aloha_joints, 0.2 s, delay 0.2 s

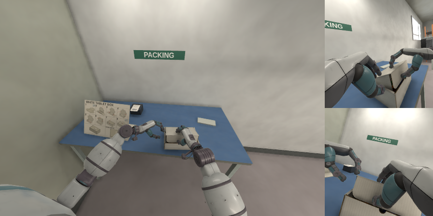R joints 19 14 -28 108 19 -32 17, 665 62 926, 44 51 -74, 77 21 60, 50, tips 21 22 153, 29 92 154, 6 94 155. L joints 14 32 -6 104 81 -44 -21, 644 195 937, 23 -63 -74, -82 30 -50, 34, tips 22 -31 153, 30 -85 155, 5 -86 154. Torso joints 555. Base. Head 17 36. Camera 130 25 1552, 78 23 -58, 29 -96 0
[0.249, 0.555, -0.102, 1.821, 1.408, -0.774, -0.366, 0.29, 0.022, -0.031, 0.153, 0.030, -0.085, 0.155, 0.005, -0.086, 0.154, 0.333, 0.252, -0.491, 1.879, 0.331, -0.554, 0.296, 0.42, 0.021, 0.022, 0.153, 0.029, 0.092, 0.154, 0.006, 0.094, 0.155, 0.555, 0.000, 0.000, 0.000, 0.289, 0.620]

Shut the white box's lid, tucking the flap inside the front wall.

[0.278, 0.608, -0.131, 1.853, 1.288, -0.845, -0.162, 0.29, 0.022, -0.031, 0.153, 0.030, -0.085, 0.154, 0.005, -0.086, 0.154, 0.336, 0.252, -0.491, 1.874, 0.334, -0.558, 0.296, 0.30, 0.020, 0.028, 0.153, 0.029, 0.092, 0.154, 0.006, 0.089, 0.154, 0.555, 0.000, 0.000, 0.000, 0.289, 0.620]
